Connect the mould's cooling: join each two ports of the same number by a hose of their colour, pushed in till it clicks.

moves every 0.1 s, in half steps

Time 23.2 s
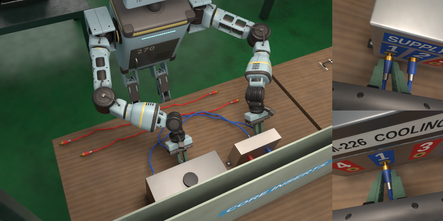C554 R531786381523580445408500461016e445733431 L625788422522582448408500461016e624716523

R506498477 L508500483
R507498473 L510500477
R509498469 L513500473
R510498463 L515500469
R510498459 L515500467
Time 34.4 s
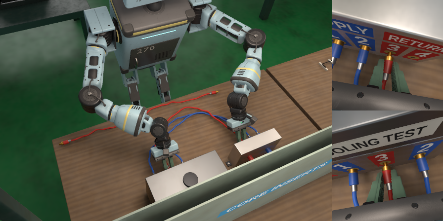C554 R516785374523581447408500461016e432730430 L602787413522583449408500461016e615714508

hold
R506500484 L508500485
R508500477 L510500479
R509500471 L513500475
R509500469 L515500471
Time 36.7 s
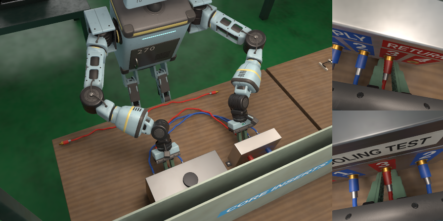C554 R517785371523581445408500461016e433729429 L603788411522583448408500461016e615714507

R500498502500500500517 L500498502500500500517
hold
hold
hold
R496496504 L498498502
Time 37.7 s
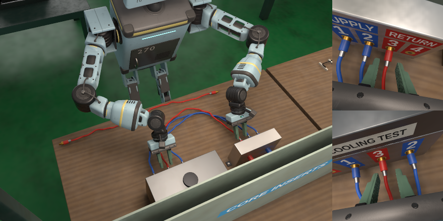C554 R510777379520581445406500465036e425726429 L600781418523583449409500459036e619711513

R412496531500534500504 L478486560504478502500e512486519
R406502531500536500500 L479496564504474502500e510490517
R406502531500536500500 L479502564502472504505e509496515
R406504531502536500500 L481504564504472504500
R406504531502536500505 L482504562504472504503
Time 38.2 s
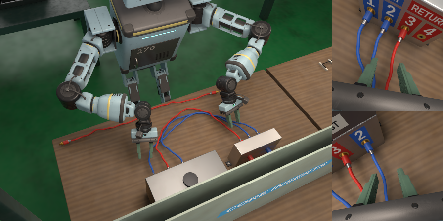C554 R486777388503581441400501497040e409726433 L594779435532584457421498438041e622709517

R406504531502538500500e448496517 L480504562504472502500
R406502531500538500503e450494519 L479504564504472502503
R408502531500536502500e450496521 L479502564504472504500
R408502531500536502500e449496525 L479502564502470504503
R406504533502536500500e449496527 L479504564504470504500
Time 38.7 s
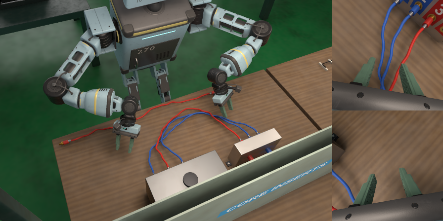C554 R461778396483581444405500530048e394725439 L589780452539586468440497420050e623710519

R406502531502536500505e447492531 L479502564504472502500
R408504533502536500500 L479504564504472502500
R410500533500536500503 L479502564502472504505
R408504535500536500500 L479506566504472504500e500508500
R408504535500536502503 L479502564504472502503e500506498
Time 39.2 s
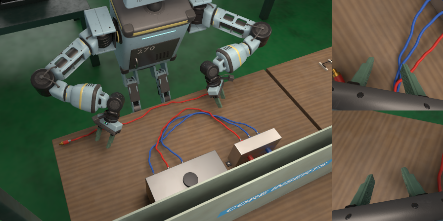C554 R436779405466582453420501560056e380723448 L584781470543588480463497407055e624713520

R408504535502536500500 L477502564504472502500e498508498
R408502533502536500503 L477502564504472504503
R410502535502536500500 L477504564504470504500
R410502535500536500500 L479504564504470504503
R410502535500536500500 L477502564502472502500
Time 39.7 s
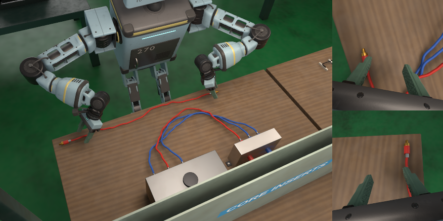C554 R411780415453582468444500583062e367718461 L578781487543590494489499401064e624716521

R414502534500534502504 L480502562502474502500e500512500
R427502531502530502500 L481502552504476502500
R447502523502522500500 L486502539504482502500
R475500510
R494500501 L499500506500498500500
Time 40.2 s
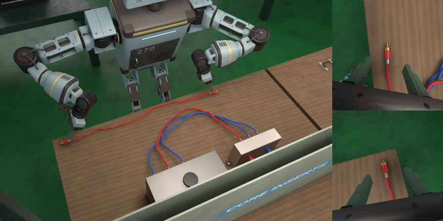C554 R395780421447582480464500593066e361713470 L574782499542591503507500400064e623719521

R500500500500500500500 L502500500
hold
R495510493500500500463 L506512501500500500470
R484538482500498500500 L518540502500496500500
R476558475500496502500 L528560501
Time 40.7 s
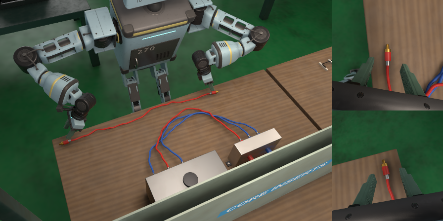C554 R393784419447582480464500593041e361714470 L575785499542591503508500400047e624721523

R478560478500496502500 L526562501500496500500
R485552484 L520554502e502516516
R489546493 L512546501
R494534497 L506532499
R496518500 L502518500
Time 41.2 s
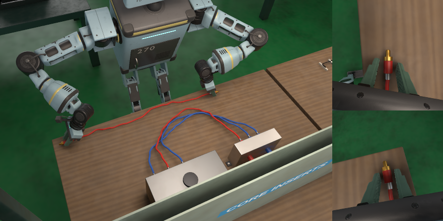C554 R389797416446582479463499593029e363717467 L580799499542591504510500401034e625726527

R500504500
hold
R502500500500498500471 L500504500500500500466
hold
hold
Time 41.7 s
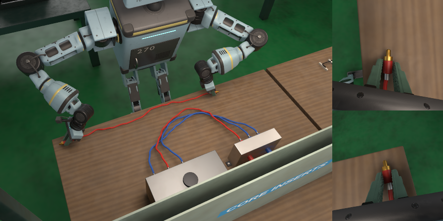C554 R389798416446581478462500592016e363717467 L580799499542591504510500401017e625726527

hold
hold
hold
R521484496500494498500 L501490490500504502500
R541466492500486498500 L502474480500510502500
R562452488500478500500 L505458470498516500500
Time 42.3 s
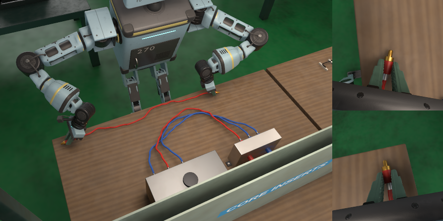C554 R393794415448582475457500590015e363717467 L580796497542591503507500400016e625725527

R573448489500474502500 L504452464500518498500
R584450488498472500500 L504452456500520500500
R592460487498472500500e530508459 L503456450500524500500e499464486
R602472488500472500500 L503468446498526500500e496468483
R608482489500472500500 L504478442498526500500
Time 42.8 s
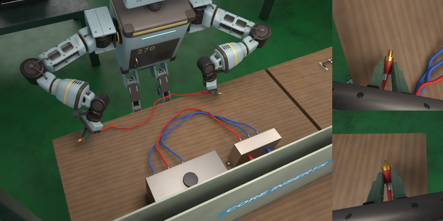C554 R417783412456581462436500577015e370719457 L581785486542591494486500401016e625716523

R611492491500470500500 L504486440498526498500
R613496493500470500500 L502492440498526498500
R615496494500472500500 L502494438500526500500
R615496492500472500500e576522447 L502494438500526500500
R613496491498470500500e579514452 L502496440498526500500
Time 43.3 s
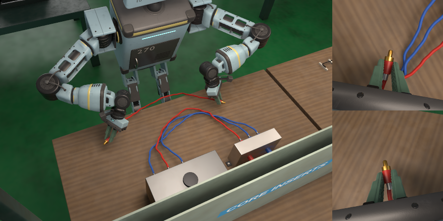C554 R447781410467581452418500557015e389727442 L582783469540590484463500407016e623713519

R613496493498470500500e581512458 L502496442498526500500e491488485
R615496494500470498500e584512464 L502496440498524500500e491486485
R615496494500470498500e584508468 L502494440498524500500
R615498494500470500500e585506472 L502496440500526500500
R615496496500470500500e587504477 L502494440500526500500
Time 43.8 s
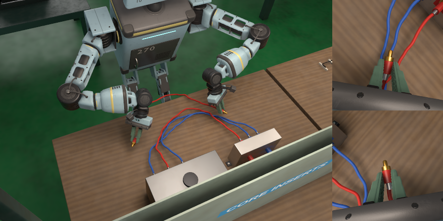C554 R478780408481581445405500532015e412729432 L582782453535590475442500418016e620711515

R615494496498470500500e584502482 L502494440498526500500
R615496496498470500500e584502488 L502496440498526500500
R615496494500472498500e583498492 L500494440498526500500
R615496494500472498500e581496496 L500496442498526500500
R615496496500470500500e580496500 L502498442498526498500
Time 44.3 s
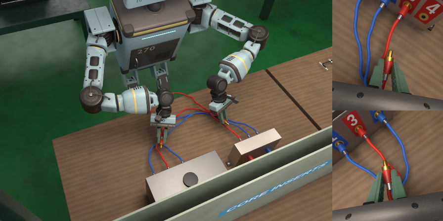C554 R509779407497581441400500506015e434729429 L583781437528590467424500435016e617710510

R615494496498470500500e580494504 L504498440498526498500
R613498495498470500500e578494508 L506504442500524500500
R610500489500468500500 L510510445500522500500
R589512473500466498500 L513518451498520500500
R565524458500466498500 L514522457498518500500
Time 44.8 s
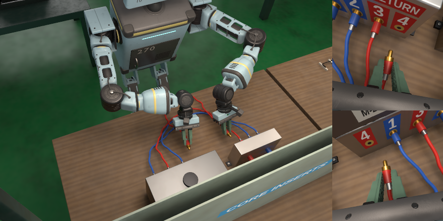C554 R538779403514581442403500477015e454728432 L585783422521590461412500453016e614712506

R539528454500472500500 L514520465498516500500
R522524460500478500500 L509514473500512500500
R510516477500486498500 L506508484500506500500
hold
hold
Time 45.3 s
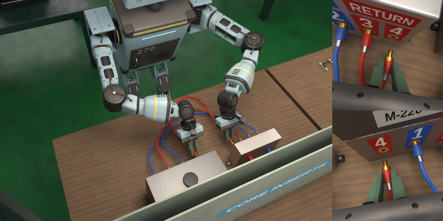C554 R544784395524580446408500460016e455730432 L587786416518590459408500461016e612714504

hold
R503506488 L505508488
R510514477500502502500 L511514475498500500500
R513512475 L513510471
R510504477 L513502475
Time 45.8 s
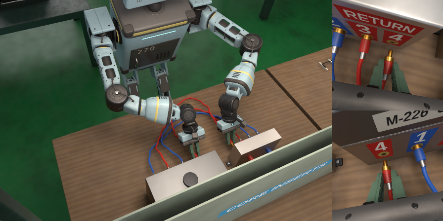C554 R546786392523581445408499461016e458730433 L589788412518589458408500461016e610716502

R508498481 L508498481
R506498484 L506500484
R505498486 L506500484
R507500487 L507500487
R505500488 L505498488
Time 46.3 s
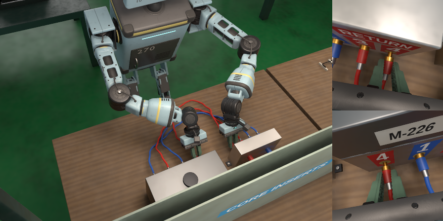C554 R548785388522581446408499461016e461730434 L590788408517590459408500461016e608717500

hold
hold
R503500486 L508500485
R506500479 L512498479
R507500475 L515498475
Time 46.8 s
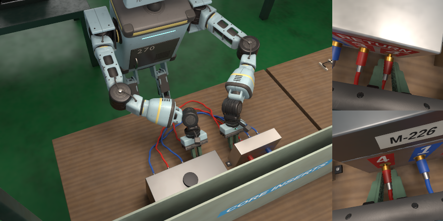C554 R548785387522581446408500461016e462730434 L591788407517590460408500461016e607717499

R507498469 L517498472496500498500
R508498463 L520498466
R510498459 L522498462
R510498457 L522498462
hold
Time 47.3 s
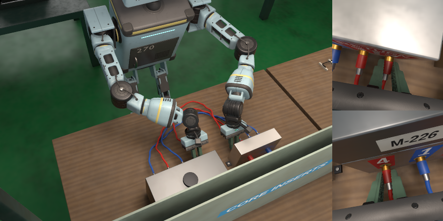C554 R548785386522582448408500460016e464730435 L591788406517591461408500461016e604718497

hold
hold
hold
R502498476 L514500477e502492500
R501498486 L509500487
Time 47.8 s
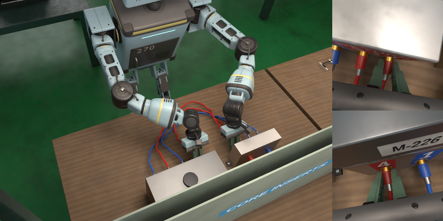C554 R549785385522582448408500461016e464730435 L591788406517591461408500461016e605717497

R500500496 L505500494
R498500502 L500500502
R498500504 L498500502
L498500502
hold
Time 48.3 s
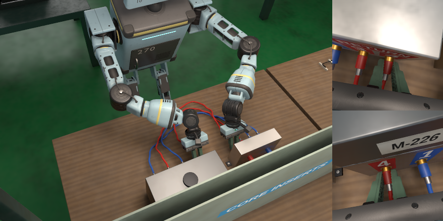C554 R549785385523580445408500461016e462730434 L591788406518589459408500461016e607716498

R498500504500500500500
R500498502 B500500500
hold
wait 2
R500498502500500500517 L498500502500500500517
hold
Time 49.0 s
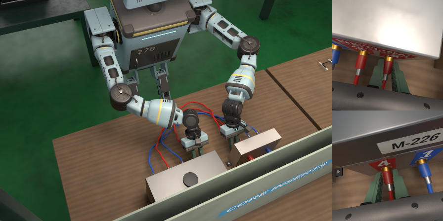C554 R549785385523580445408500461029e462730434 L591788406518589458408500461016e607716498

hold
R498500498
hold
hold
hold
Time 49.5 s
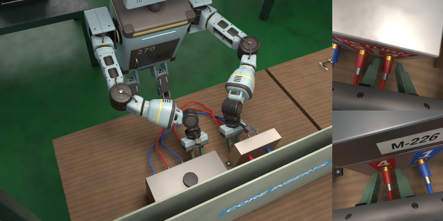C554 R549785385523580445408500461033e462730434 L591788406518589458408500461033e607716498

hold
R500498502 L500498502
R495488512 L497488510
R490472523500500500504 L492474519
R478456534 L487458531498500500503
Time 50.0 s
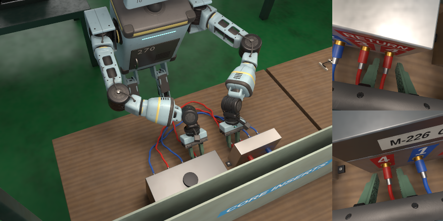C554 R547781389523580445408500461037e460729433 L590784409518589458408500461033e609715500

R466446541500500500514 L488448543498500500516
R448440541498500500500 L491438553494500497500
R432436535498500498514 L496432560490500495515
R420434532498500498500 L500430564488500495500
R416436532496500500515 L503428567486500495515e540460564
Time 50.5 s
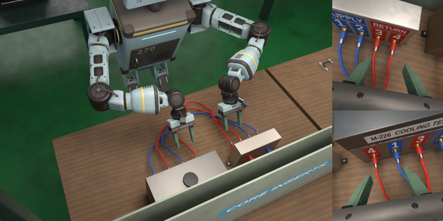C554 R531765399524579443408500461071e442723428 L588767424521584451408500461071e619706512

R416436532496502500500 L503428569484500494500
R418436532498502500510 L503428567487500493510
R427444529498500500500 L502438559488500495500
R439454522 L503448547490500495500
R463472512500500500500e466480503 L503470528494500497500
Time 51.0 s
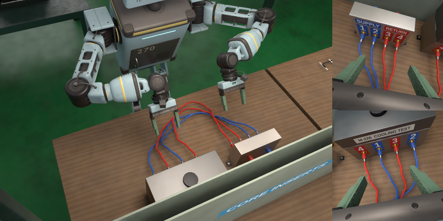C554 R512750406525577441408500461088e423716428 L589750439525577441408500461088e627699528

L501488510
hold
L500500498
hold
hold
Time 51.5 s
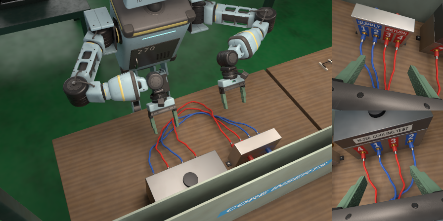C554 R511750406525577441408500461088e421714428 L589750440525577441408500461088e627699530

hold
R500500500
hold
hold
hold
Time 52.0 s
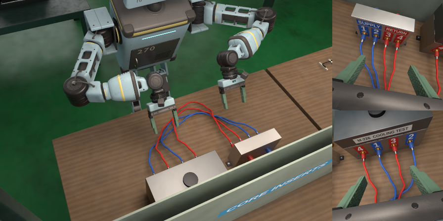C554 R511750406525577441408500461088e421714428 L589750440525577441408500461088e627699530

hold
hold
hold
hold
hold
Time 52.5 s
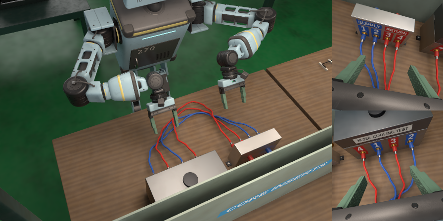C554 R511750406525577441408500461088e421714428 L589750440525577441408500461088e627699530

done
